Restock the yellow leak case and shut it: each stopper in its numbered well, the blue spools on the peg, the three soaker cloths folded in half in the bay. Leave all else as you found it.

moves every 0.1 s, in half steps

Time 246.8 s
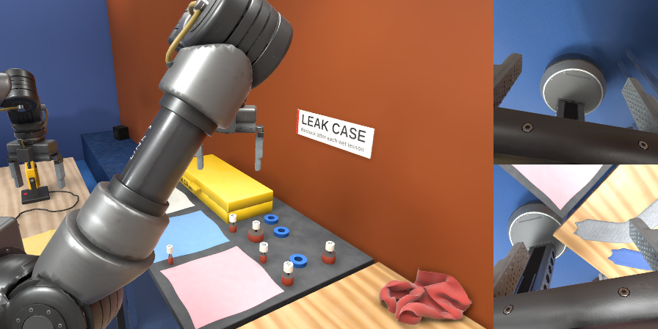C520 R489562420500600500600500495110e494496357 L355596472500600500600500495110e322521417

hold
B503500501
B511500504
B521500509
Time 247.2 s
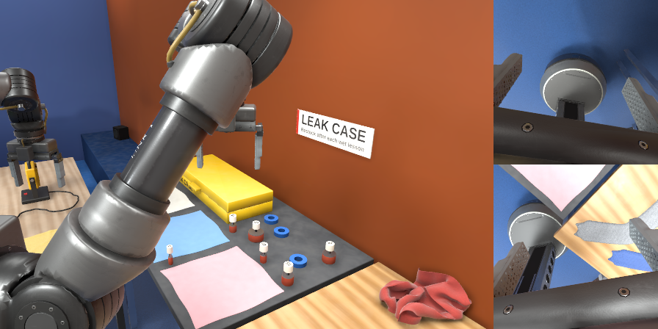C520 R489561422500600500600500496110e494496359 L354595473500600500600500496110e322521419

B532500514
B543501519
B552501523
L497504505 B559501525
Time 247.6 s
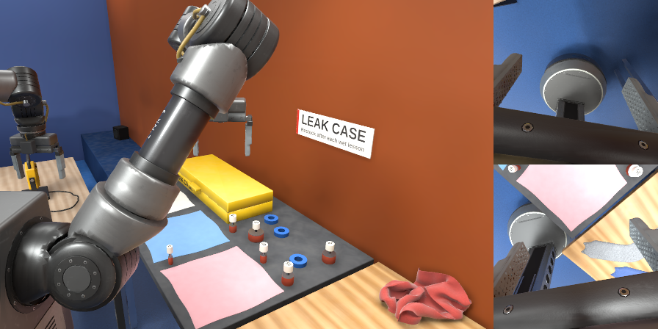C520 R483562448500600500600500502110e493496381 L346596491500600500600500502110e317521432

R497500503 B564502526
L498500501 B569502529
B571502529
B572502529
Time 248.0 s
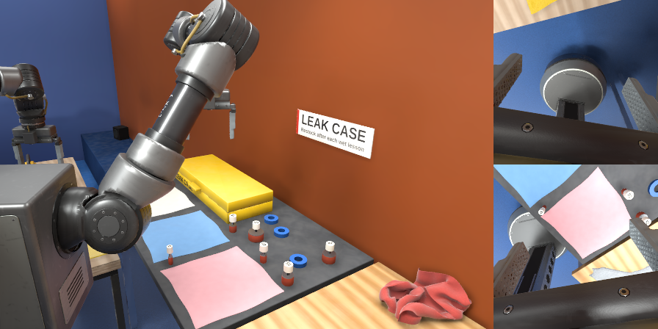C520 R473562479500600500600500509110e487496418 L333596513500600500600500509110e308521454

B571502530
B567502528
B563502526
B554501523
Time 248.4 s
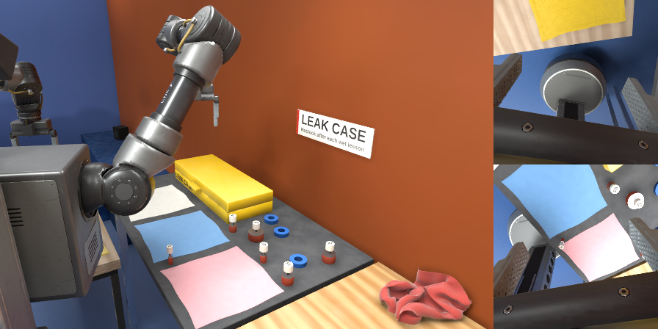C520 R458562519500600500598500518110e479496454 L315596539500600500598500518110e297521475

B547501519
B537501515
L503494494 B528501512
R502498496 L502498498 B516500506
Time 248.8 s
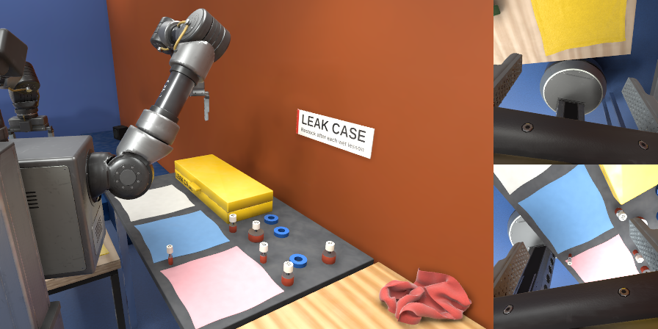C520 R449562536500600500598500522110e472496475 L307596551500600500598500522110e290521487

B507500500
B503500493
B506500483
B511500471
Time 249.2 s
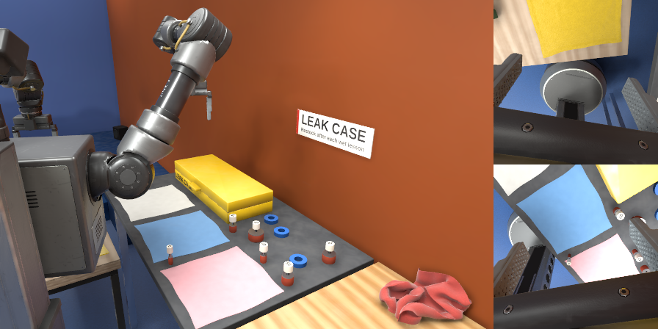C520 R453561534500600500598500519110e473496476 L311595554500600500598500519110e291521492

R501504506 L501504506 B515500460
R503504506 L503504506 B519499450
B522499440
L506498499 B525499433
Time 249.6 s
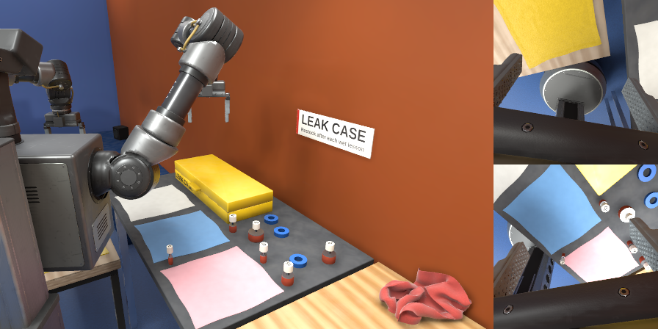C520 R467562531500600500600500507110e480496468 L328596568500600500600500507110e302521509

R503500495 B528498427
R502500499 B531498420
B532498416
B532498416
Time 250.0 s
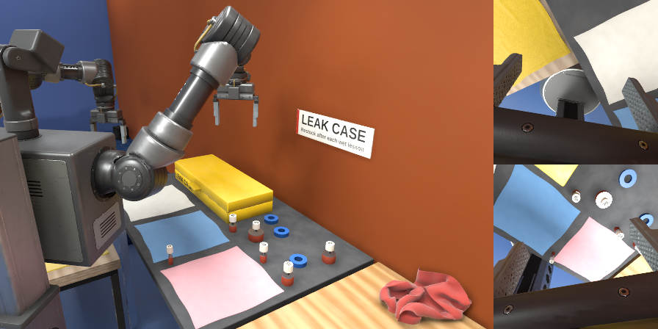C520 R490562519500600500599500485110e489496455 L363596585500600500599500485110e324521533

L501498497 B533497412
R500498496 B533497413
B532497416
B530498421
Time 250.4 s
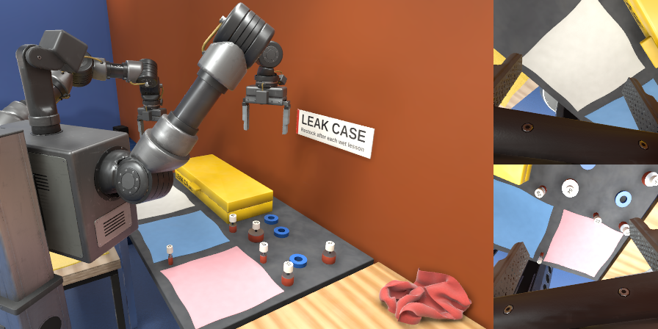C520 R512562499500600500592500462110e496496438 L405596594500600500592500462110e355521553

B528498427
B526498433
B523498441
B520499450
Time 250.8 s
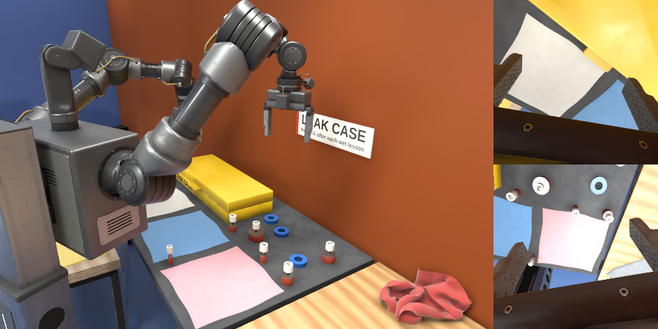C520 R527562479500600500582500443110e498496424 L442596595500600500582500443110e382521564

R499500502 L497498500 B516499460
B511499471
R496498502 L494498501 B507499481
hold
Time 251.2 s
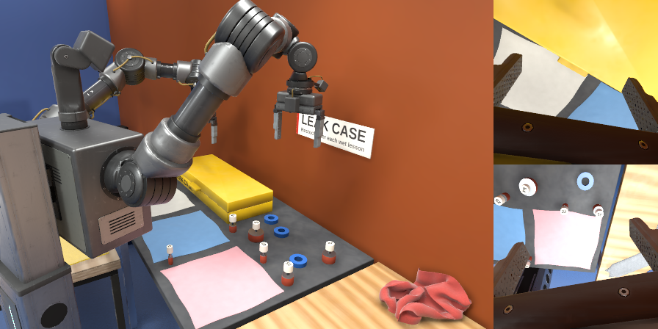C520 R532562472500600500578500437110e498496417 L455596593500600500578500437110e396521568

R496498502 L494498501
L496500502
hold
hold
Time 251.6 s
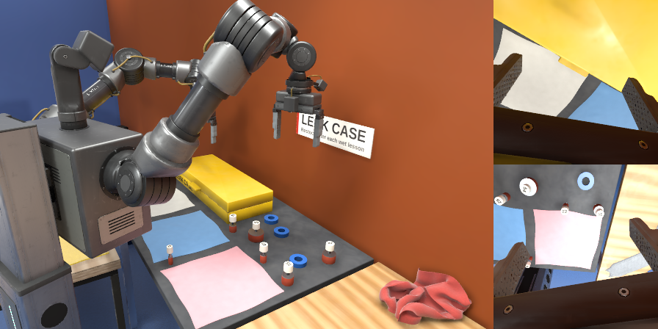C520 R531562472500600500578500437110e498496417 L455596593500600500578500437110e396521568

hold
hold
hold
hold
B500500500 E502508
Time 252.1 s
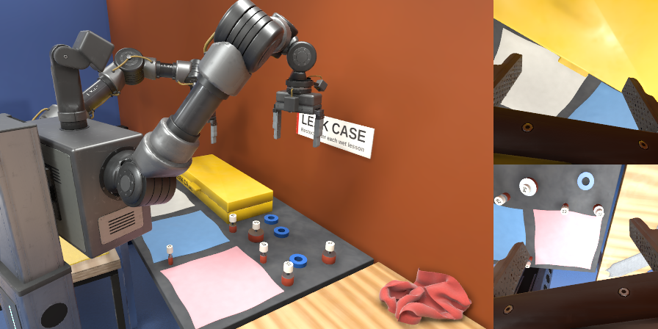C520 R531562472500600500578500437110e498496417 L455596593500600500578500437110e395521568

E508530
E516556
E520570
E518561
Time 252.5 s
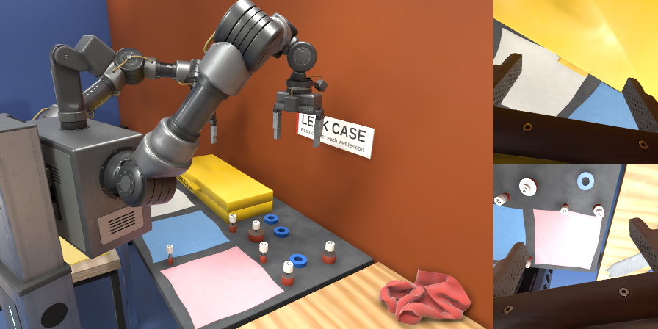C520 R531562472500600500578500437110e498496417 L455596593500600500578500437110e395521568

hold
hold
hold
hold
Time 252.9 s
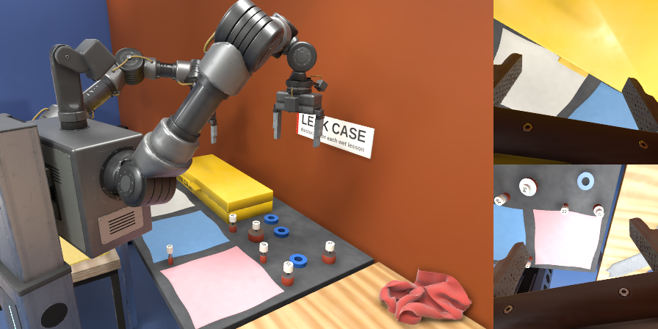C520 R531562472500600500578500437110e498496417 L455596593500600500578500437110e396521568

hold
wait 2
L494512492503504497500
L486526483505508494500
L476542472508514491500
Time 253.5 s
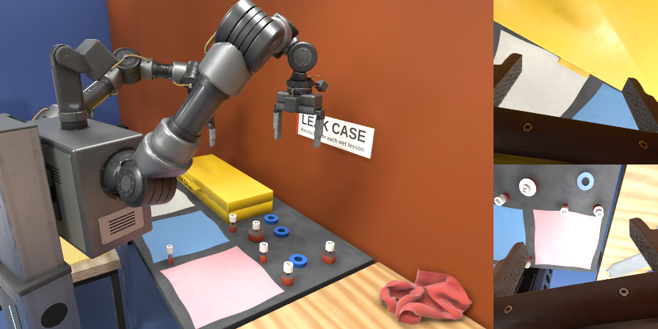C520 R532562472500600500578500437110e498496417 L453599591502600502575500434110e392521571

L471552463510518488500
L466566454514522483500
L465572448515524482500e438518547
L465568451514524483500
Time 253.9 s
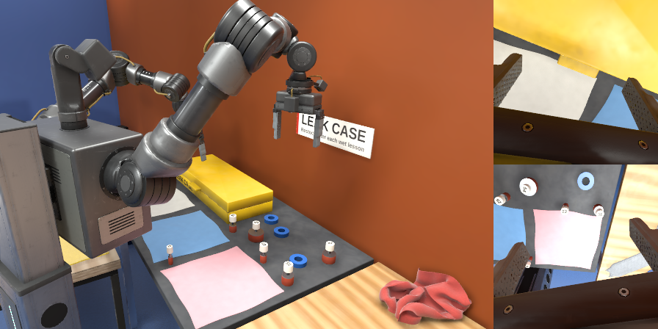C520 R531562472500600500578500437110e498496417 L447612582514598511565499424110e379524581

L467562452513524485500
L471552460510520488500
L476544467507516488500
L482534475505512491500
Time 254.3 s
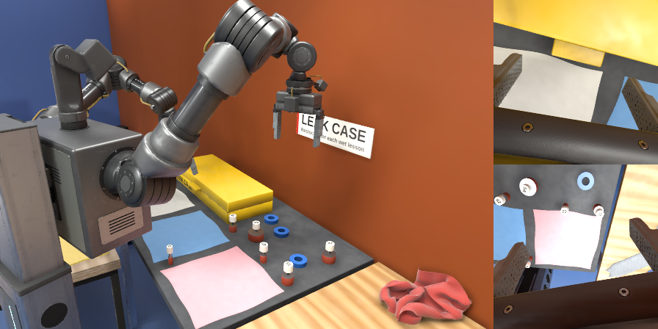C520 R531562472500600500578500437110e498496417 L441622575525596515554499416110e374528586

L487526481504508495500
L492514491
L498504496501502498500
hold
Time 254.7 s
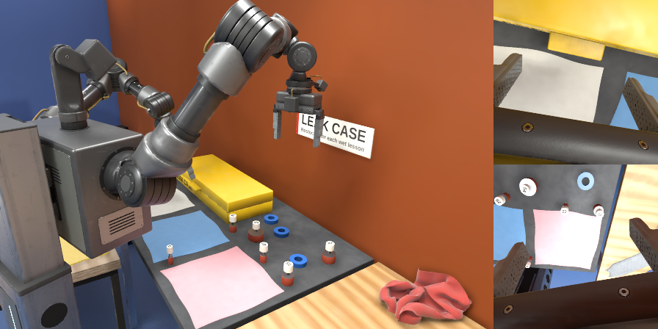C520 R532562472500600500578500437110e498496417 L440624573527595516552500414110e374530588

hold
hold
L502512504
L508526506
L512540507e524526502
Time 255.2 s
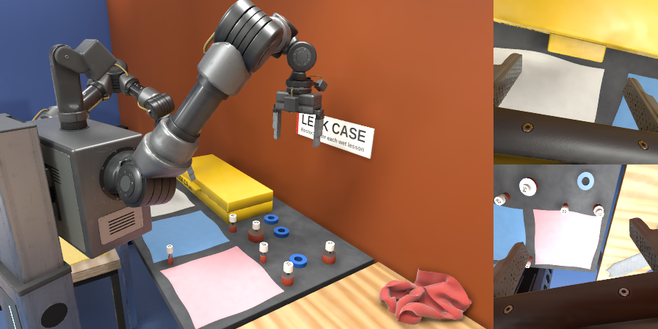C520 R531562472500600500578500437110e498496417 L440626573527595516552500414110e374532588

L514546509e527530502
L515550510e525534505
L515550510500500500500
L514544509
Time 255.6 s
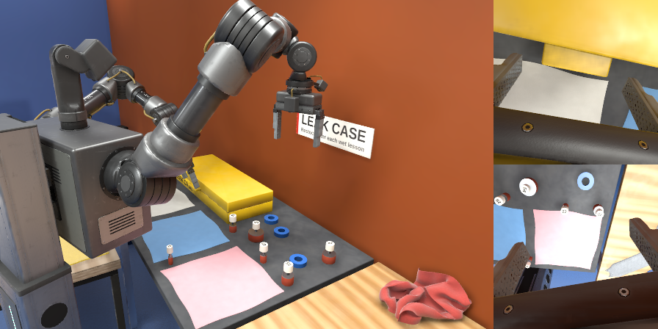C520 R531562472500600500578500437110e498496417 L443635575527595516552500414110e379538589

L509538508
L508528506
L506518502e505524507
L503508500e501518506
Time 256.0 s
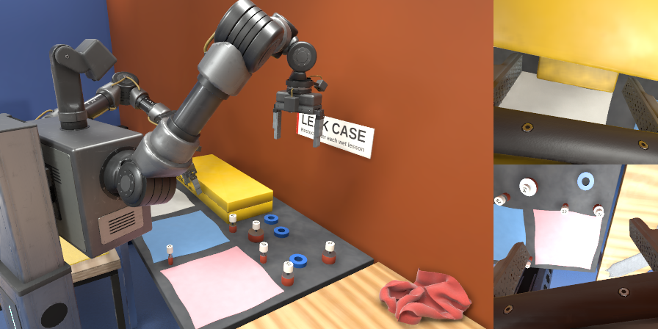C520 R531562472500600500578500437110e498496417 L445642576527595516552500414110e381544590

hold
hold
hold
L500500500500500500493
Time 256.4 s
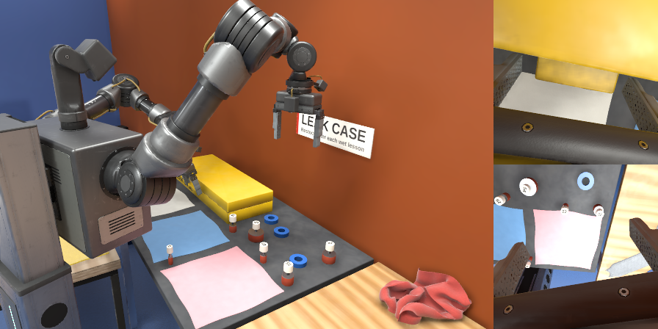C520 R531562472500600500578500437110e498496417 L446643576527595516552500414110e381545591

hold
hold
L500500500500500500493
hold
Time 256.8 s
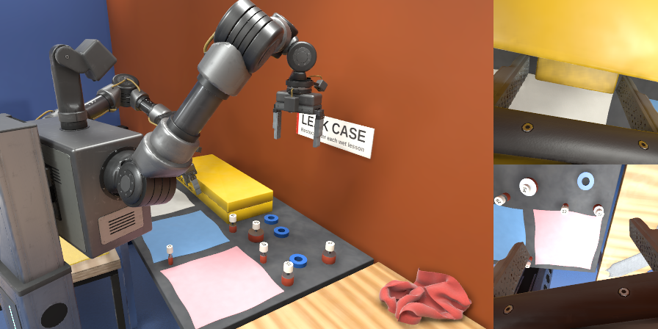C520 R531562472500600500578500437110e498496417 L446643576527595516552500414096e381545591

L500498500500500500493
hold
L500498500500500500493
L500500500
